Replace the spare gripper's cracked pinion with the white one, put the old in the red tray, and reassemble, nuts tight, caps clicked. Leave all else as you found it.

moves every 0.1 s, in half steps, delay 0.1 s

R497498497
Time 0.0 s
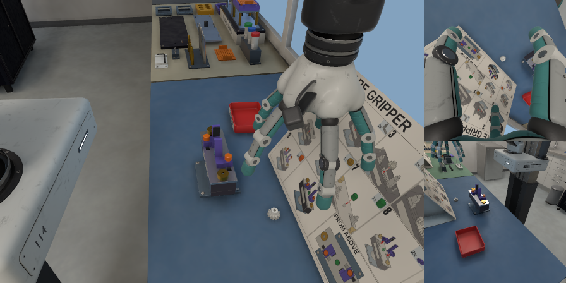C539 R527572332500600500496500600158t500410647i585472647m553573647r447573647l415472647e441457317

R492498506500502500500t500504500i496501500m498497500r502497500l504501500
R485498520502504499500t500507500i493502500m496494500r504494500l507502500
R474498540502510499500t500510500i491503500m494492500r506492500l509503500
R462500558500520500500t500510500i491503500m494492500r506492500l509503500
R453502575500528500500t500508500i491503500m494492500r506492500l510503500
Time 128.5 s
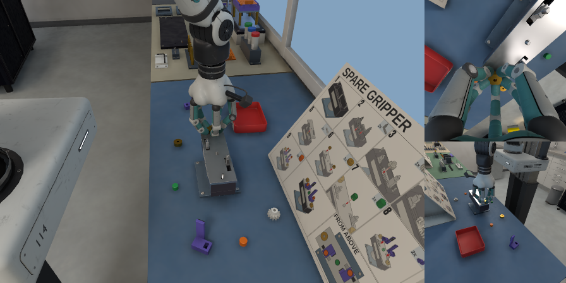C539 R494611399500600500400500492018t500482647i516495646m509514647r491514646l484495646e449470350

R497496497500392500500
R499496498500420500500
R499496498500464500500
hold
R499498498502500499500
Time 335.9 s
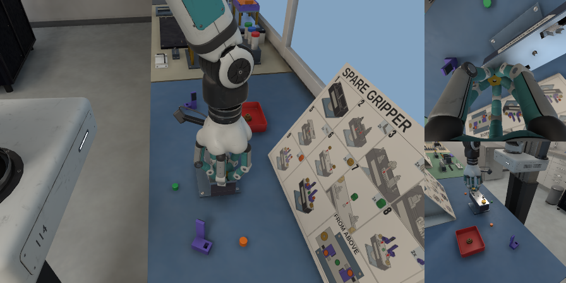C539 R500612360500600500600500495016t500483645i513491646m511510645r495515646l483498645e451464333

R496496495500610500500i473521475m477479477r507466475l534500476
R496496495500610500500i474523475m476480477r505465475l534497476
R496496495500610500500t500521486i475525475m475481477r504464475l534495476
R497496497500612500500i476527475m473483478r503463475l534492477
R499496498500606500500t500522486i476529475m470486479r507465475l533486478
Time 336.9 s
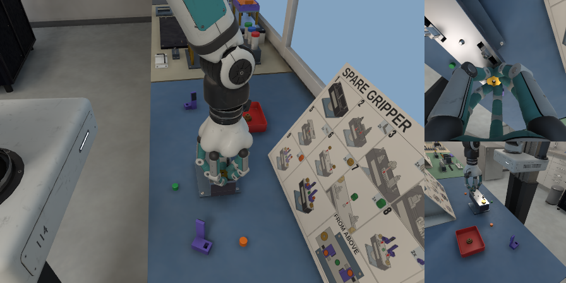C539 R500612360501600500514500401015t500483645i512491645m514503643r495515645l483507644e451464333

Rt500506497i493506496m493497497r503490496l511498496
Rt500499500i500499500m501500500r500500501l499500500
R493496498m500501500r499500500
Ri500501499m499501499r498499499
Rt500499500i500501499m498501499r498499499l499498500
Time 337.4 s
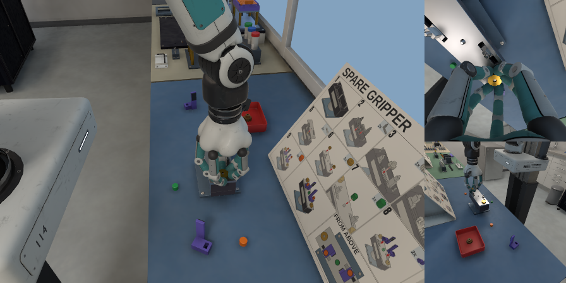C539 R500612360501600500512500401021t500481645i514489646m517504644r496518646l481508644e451464333

Rt500497500i502500499m499503499r497501499l497498500
Rt500494500i507501500m501508500r493503500l494494501
Ri509502500m503512501r491504500l495490502
Rt500497501i507502501m498516502r492502501l497490502
R499496498i504502501m497511502r496500501l499492502
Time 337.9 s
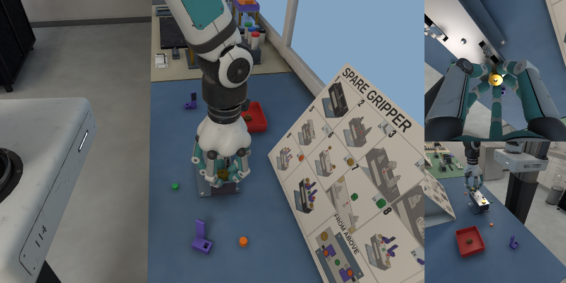C539 R499612360500600500513500401033t500475646i522491645m518516645r487521646l476498645e451464333

R499488498i501501501m497504502l500495501
R499478498m498500501
R499468498
R497464497l500499500
R499468498
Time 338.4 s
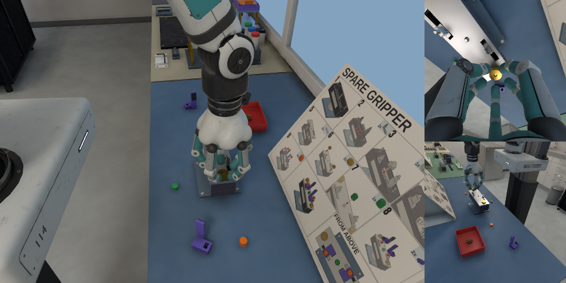C539 R500606360501600500513500401034t500475646i524492646m515520646r486520646l477493646e446461331

R497478497
R499488498
hold
hold
Ri501500500r499500500l499500501
Rt500491503i513496504m506508503r494507503l487496504
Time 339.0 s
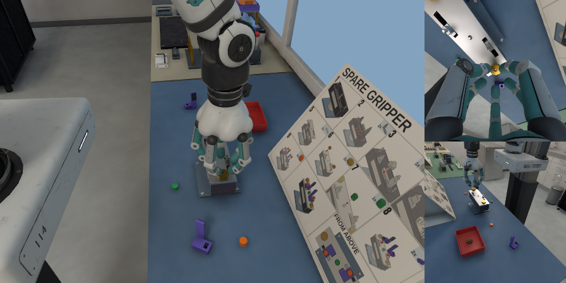C539 R500603360500600500513500401034t500475646i524492646m515520646r486520646l476492647e444460329

Rt500470506i540487506m518524506r482524506l460487506
Rt500452504i562480498m530541503r471541503l438479497
Rt500448497i572477480m531543497r469543497l428476480
Rt500465494m522530494r478530494
Rt500482495
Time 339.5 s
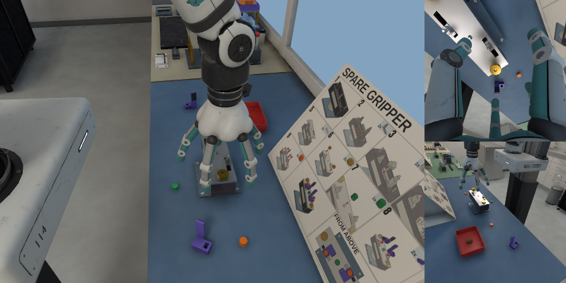C539 R500603360500600500513500401151t500415649i601467638m549567649r451567649l398466638e444460329

Rt500495498i511496491l489497491
Rt500498499
Rt500506500i503499497m499500500r500499500
Rt500510500m497496500r503496500
Rt500512500m495494500r505494500
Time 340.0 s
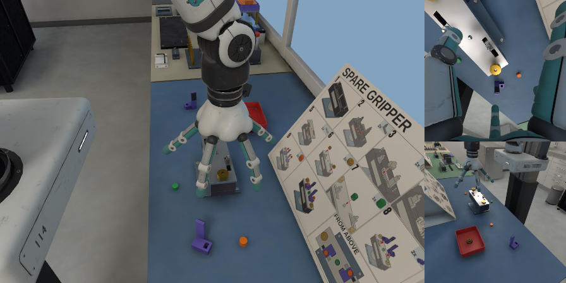C539 R500603360500600500513500401156t500416647i612463629m551571647r449570647l388464630e444460329

Rt500510499m494492499r506492499
Rm494492499r506492499
Rt500505500m494492500r506492500
Rt500504500m494492500r506492500
Rt500505500m494491500r506491500
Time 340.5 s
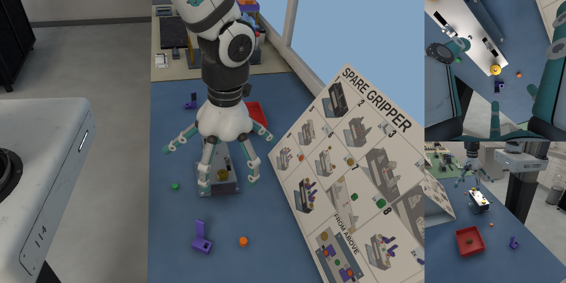C539 R500603360500600500513500401127t500428647i613463629m542558647r458558647l388464630e444460329

Rt500506500m494491500r507491500
Rt500507500m494491500r507491500
Rt500507500m493491500r507491500
Rt500508500m493491500r507491500
Rt500508500m493490500r507491500
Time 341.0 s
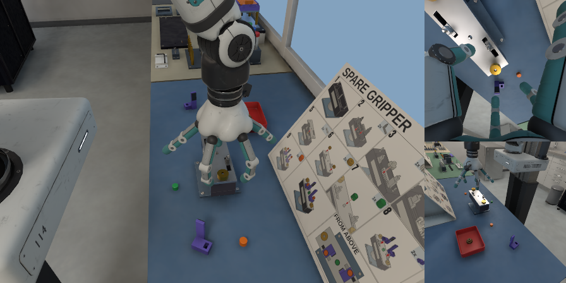C539 R500603360500600500513500401097t500439647i613463629m532544647r468544647l388464630e444460329

Rt500508500m493490500r507491500
Rt500508500m493490500r507490500
Rt500509500m493491500r507490500
Rt500510500m493491500r507490500
Rt500511500m493491500r506491500
